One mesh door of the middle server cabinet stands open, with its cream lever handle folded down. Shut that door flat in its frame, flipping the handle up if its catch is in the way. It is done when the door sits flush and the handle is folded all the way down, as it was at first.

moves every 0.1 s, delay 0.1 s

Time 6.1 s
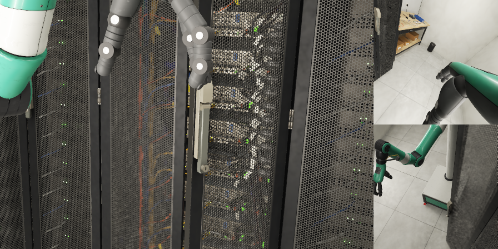C514 R489517397500600500592500460119t521486652i530630654m506630655

hold
Ri499500500m500498500
Ri497500500m500476498
Ri494500500m501446482
Ri493500499m502434454
Rm502453449
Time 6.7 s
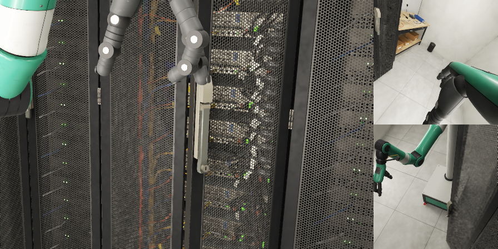C514 R489517397500600500592500460102t521486652i525629653m506588644

Rm502480464
hold
Rm500498492
Ri499499500m500499494
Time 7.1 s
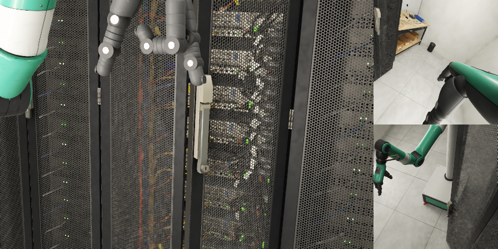C514 R489517397500600500592500460083t521486652i522625654m508555597

R504502507502499499500t500506501i499494500
R510505518504497498500t500511501i500489500m500500498
R515508529506494497500t500513501i500492499
R519510537509493496500t500513500
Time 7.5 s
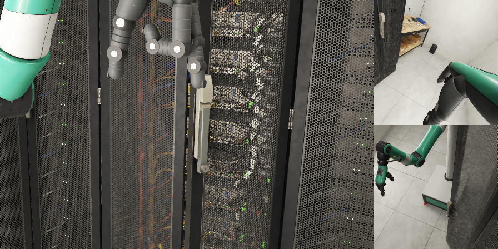C514 R494519405503600506594499465066t522497653i522613656m508554593

R520512542511492496500t500508500i500503499
R519511545512492496500t500509501i500493501m500500499
R517509546512492496500t500502500i500496500m500501500
R515509547512492496500t500502500m500500501
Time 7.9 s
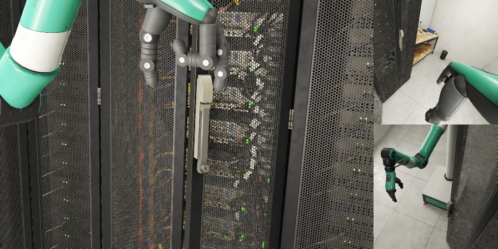C514 R503523425507597523597499477054t522507654i521608655m508554592

R513508548513492497500t500504500i500498500m501500500
R510507548514492498500t500517499i501485500m500500497
R508506548514492498500t500503500i500496500m500500499
R506505549514492498500t500495500i500504500m500500501
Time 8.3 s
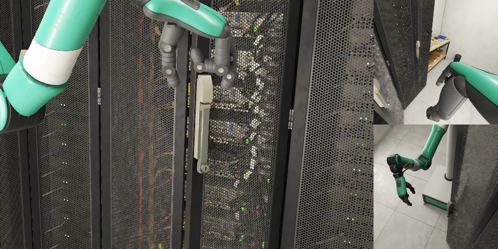C514 R508526445507592539599498487041t522516653i522600655m509555591

R503503550515492499500
R501502549515492500500m500500501
R499501549515492500500
R496501549516492501500
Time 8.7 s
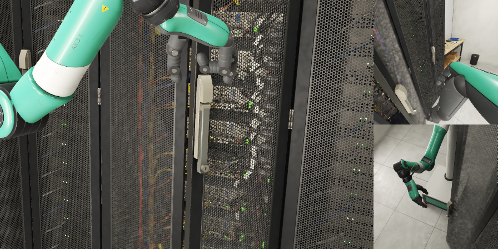C514 R509527468502581559600498499053t522508654i522608655m509554593

R494499548516492502500
R492497547516492502500
R492497541515492503500
R492497533512494503500
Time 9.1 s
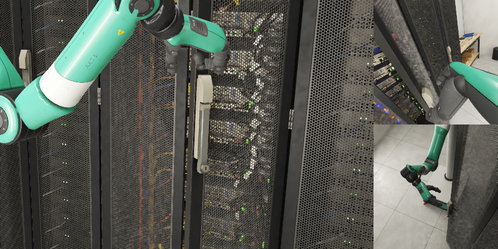C514 R506526492490563577599500513053t522508654i522608655m509554593

R495498520508496501500
R498499508
hold
hold
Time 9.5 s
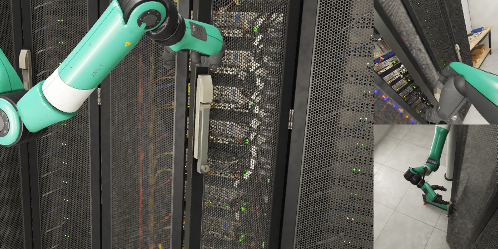C514 R504525498487557581599500516053t522508654i522608655m509554593

R496500506
R492500514
R488499520500502500500
R486499524499505501500
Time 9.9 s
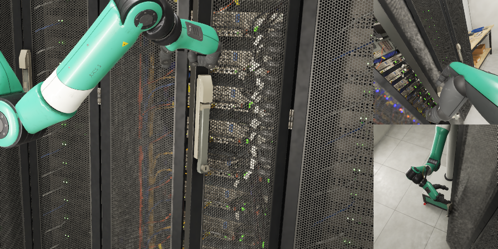C514 R501525503488557581599500515053t522508654i522608655m509554593

R483500530498508501500
R482500536498510500500i501499500
R483499539498512500500
R484499540497513501500
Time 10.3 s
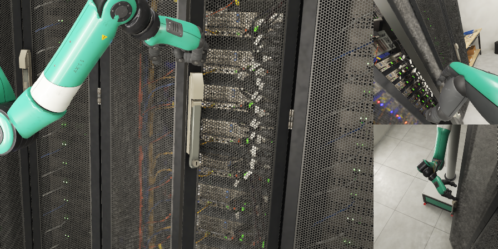C514 R495525518501560580600501498054t522508654i521609655m509554593

R486499542497513501500
R489500543497513500500i500498500
R492500543497512500500
R494499542498512500500
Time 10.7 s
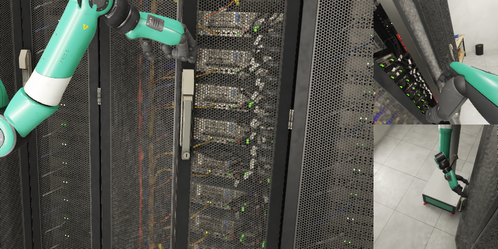C514 R491525534515564576598501480054t522508654i521609655m509554593

R497499538498511500500
R498500532498510500500
R500500525499508500500
R501500520499506500500
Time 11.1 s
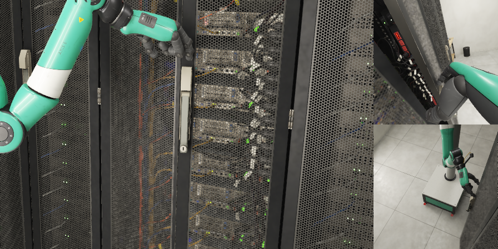C514 R491525550527566570593500463053t522508654i521608655m509554593

R501500515499504500500
R501500510499502500500
R501500504
hold
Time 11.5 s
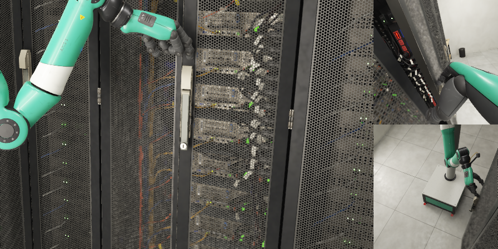C514 R491525555531567567591500458053t522508654i521608655m509554593

hold
R500503489t500504500i500495500
R499508478t500510500i500490500
R501519474500499501500t500511500i500489500
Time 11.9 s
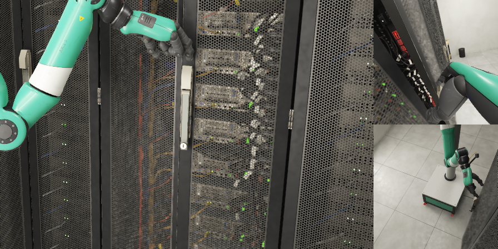C514 R491526550531567567591500459047t522512654i521603655m509554593

R504531475499497501500t500510500i501488500
R507541482498496500500t499509500i500495500
R509547490497495500500t500507500i501495500
R510550495497494501500t501505499i501492499m500500499
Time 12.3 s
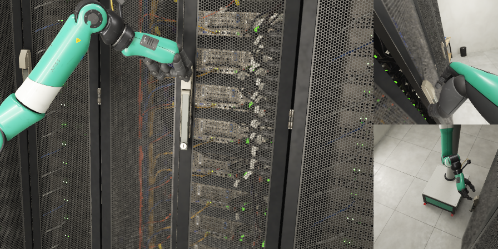C514 R493541543527569567593500463031t521522654i522593655m509554593

R510551496497494501500t500500499i500498500m500500501
R511551496497494501500t500503499i500497499m499500500
R511550496497494501500t499500500i499502500m500500501
R510548496497495500500
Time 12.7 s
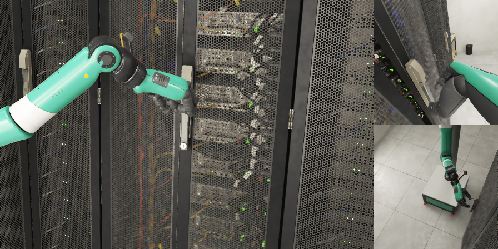C514 R498564541518572567596500473025t522526653i522588654m508554593

R507543497498496500500
R504530498
R502516499499500500500
R500507500
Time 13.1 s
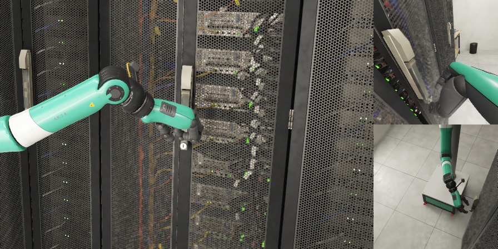C514 R500580539515574566598500478026t521525653i522590654m509554593

hold
hold
hold
R501503508497500501500t500504500i500496500
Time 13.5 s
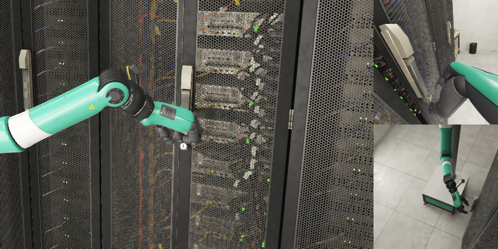C514 R500581539515574565597500478026t521525653i522590654m509554593

R502507516494500501500
R502508519493501501500t500504500
R502508516493501502500t500503500i500496500
R502506512493500502500t500503500
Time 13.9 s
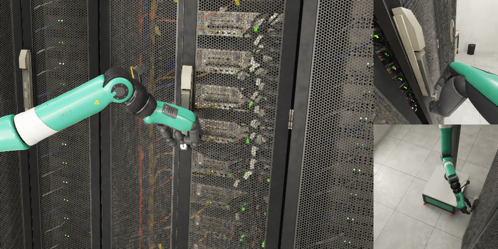C514 R501585546513581557597500477020t521530653i522586655m509554593

R502502508493500501500t500503500i500496500
R501500504493500501500t500503500i500496500
R500499502493500501500t500503500i500496500
R500499501493500502500t500503500i501496500
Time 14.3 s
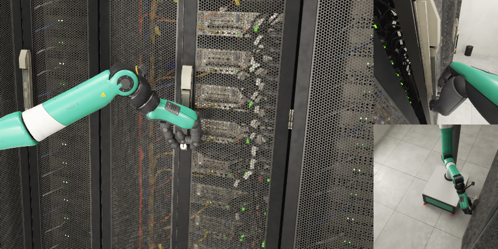C514 R501586548512587548597500477014t521533653i523581655m509554593

R500499502493500502500t500503500i501496500
R500499502493500501500t500504500i501496500
R501499501493500501500i500496500
R501499501493500502500t500504500i500496500
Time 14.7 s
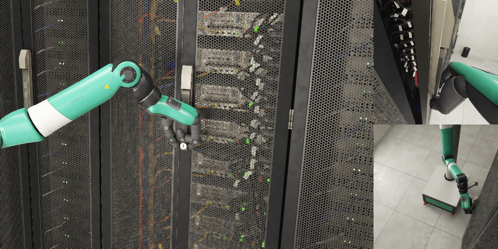C514 R501586548510591540597500477009t522537653i524577655m509554593

R500499501494500502500t500501500i500496500
R500499501496500501500t500504499i500495499m500500499
Rt501515495i502485494m500500496
Rt503526491i505475489
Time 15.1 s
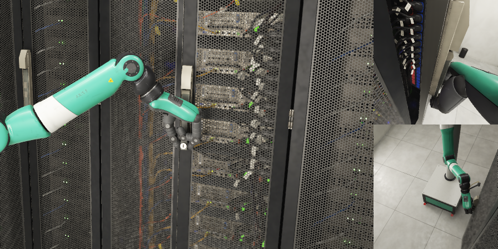C514 R502585548508594533597500477006t521538653i524575655m509554593

Rt503528490i505472488m500500496
Rm500500496
Rm500500496
R500498501m500500496
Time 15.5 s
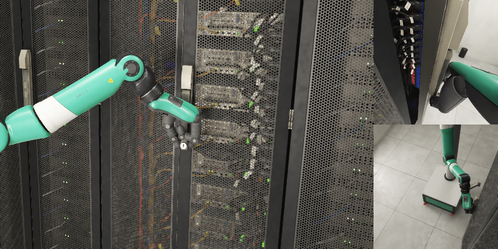C514 R502586548508594533597500476004t524540653i532573655m509554587

R500497501m500500496
hold
Rt501528490m500500496
hold
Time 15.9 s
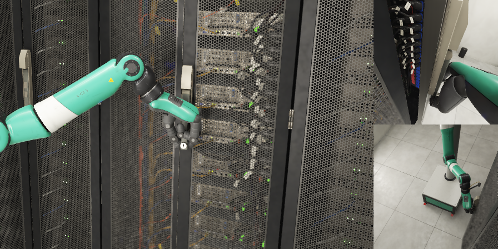C514 R502586548508594533597500476004t524540653i532573655m509555582

hold
R500497501497499500500t502528489i497472487m500501498
R500497501492499501500
R500497497488499502500
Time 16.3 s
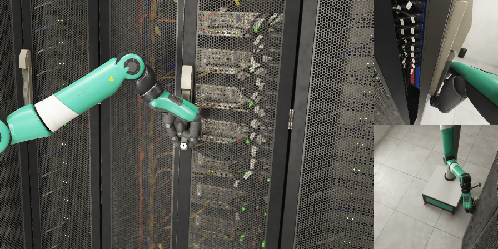C514 R502585549507595529597500476004t522540653i527573655m509555579

R499497493486500503500t507528490i503473489
R498496489484500503500
R498495486483500503500
R498494485483499503500i490472486
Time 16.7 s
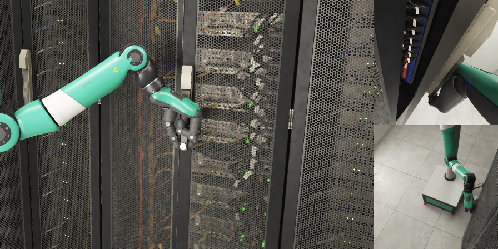C514 R501585543503600507597499476004t529539653i542572655m509556579

R497492485482499503500t500529489i487472486
R498491486482499503500
R498491486482499503500t506528489i502473488
R498490486482500503500
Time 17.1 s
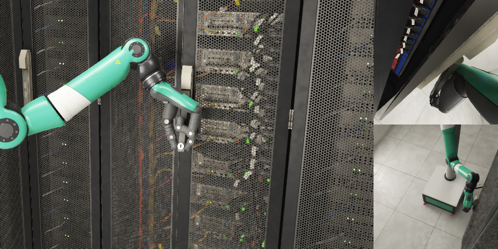C514 R500583536500599487597497477004t523540653i526573655m509556579

R498490487482500503500
R498491489484500503500
R499492492488500502500i504474489
R499495496493500501500
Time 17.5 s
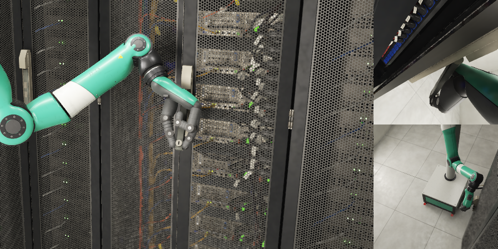C514 R498579530496593464597496478004t524540653i526573654m509556579

hold
hold
R500498501498500500500
hold
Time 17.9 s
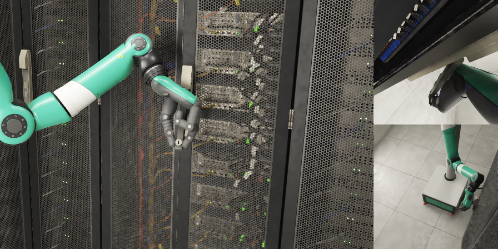C514 R498578529495593462597496478004t526540653i528573655m509556579

R500498501499500500500
R499498503503501500500
R499498506507502498500
R498497509511504497500
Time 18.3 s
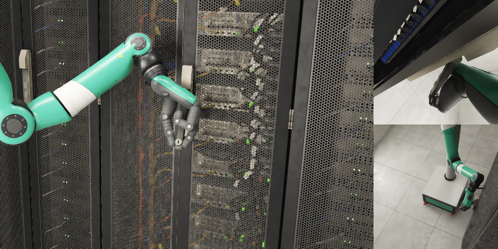C514 R498578530495594466597496476004t525540653i528573655m509556579

R497497512514505496500
R497497512516505496500
R497497512517505495500
R498498512516506495500
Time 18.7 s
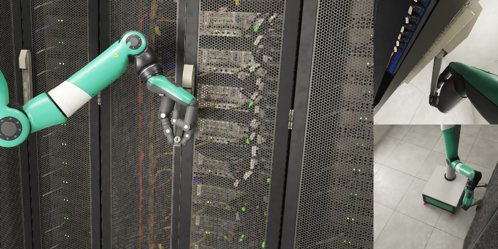C514 R497578537501600491594496467004t525540653i528573655m509556579

R498498512516505495500
R498498511515505494500
R498498510513505495500
R499498511507504497500i501472488
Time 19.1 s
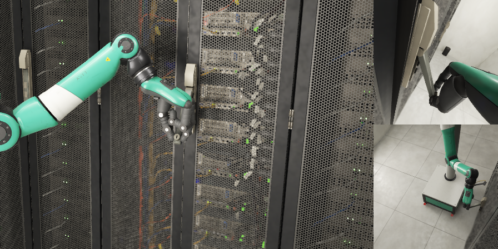C514 R497579543510599512591496459004t525540653i528574655m509556579

R500497510502503498500
R500497509501503499500
R500498505501503500500
R500498504i504473488
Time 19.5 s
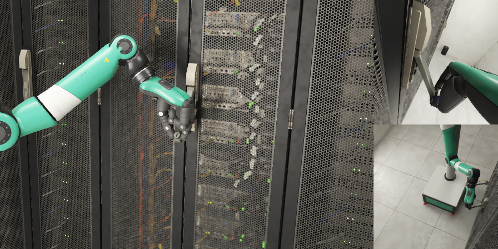C514 R497578546512598514589496454004t523541653i524574655m509556579

hold
hold
R501502506506499498500
R503506510511499495500
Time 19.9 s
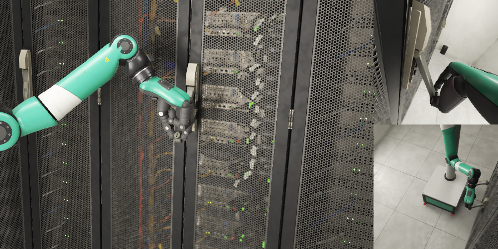C514 R497579547513598517589496454004t523541653i527574655m509556579

R505508513514499494500
R507509517516499494500
R507508518516499493500
R507507519516499493500
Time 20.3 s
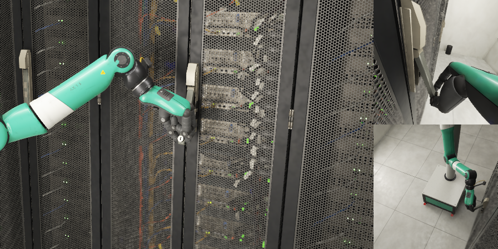C514 R500583554522590537588498453004t523541653i527574655m509556579

R508506520516499493500
R508505519516500493500
R506502516513500494500
R505501512510500496500
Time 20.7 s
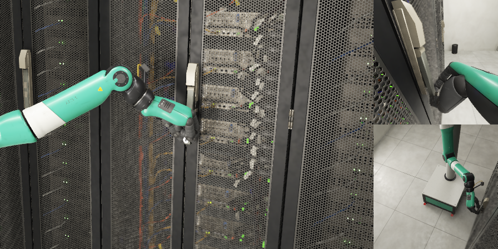C514 R504585562530578555588500453004t523541653i528574655m509556579

R504500509508499497500
R503499508506499497500t508528490i502473488
hold
Rt504527490
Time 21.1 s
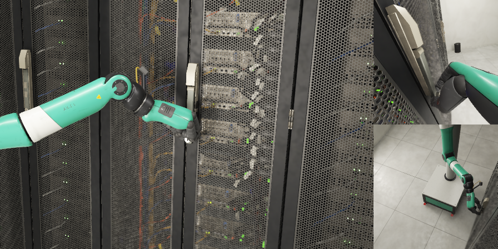C514 R505585564532572561588500453004t521540652i524573654m509556579

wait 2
R501500504t503514496i503486495
R501501503t501500500i500499500
R500501502t501499500i500501500
R500501500t502498500
R499501498500500500500t502498500i500501499
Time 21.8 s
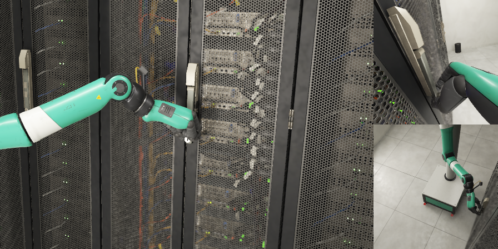C514 R505585565532572562588500453007t519539653i524576655m509556579

R499501497t501497500i500502500
R498501495t501492500i499509500m500499505
R496500492t501488501i498515500
R489496485t501484501i498517500m500499510
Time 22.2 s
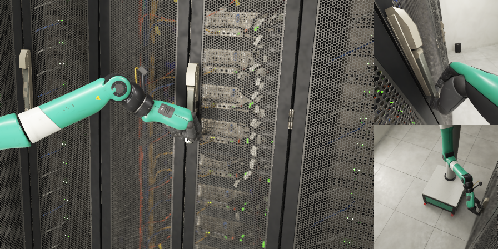C514 R504585563532572562588500453015t521533653i523582655m509555581

R482492478t500485500i498515500m500499509
R477487471t500490500i499509500m500500507
R473485467m500501504
R472486466
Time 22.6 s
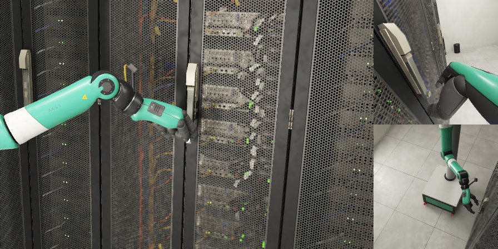C514 R497582554533572562588500453038t521518653i521598655m509554591

R475487468
R481490476
R487494484
R494497492
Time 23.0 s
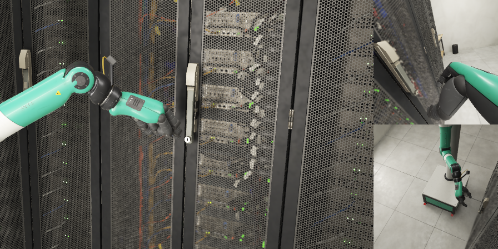C514 R485575540533572562588500453041t521516653i521600655m509555593

hold
hold
hold
hold
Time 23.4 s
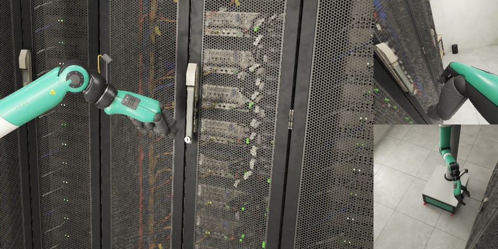C514 R484575539532572562588500453041t521516653i521600655m509555593

R500501500
hold
R500501500
hold
hold
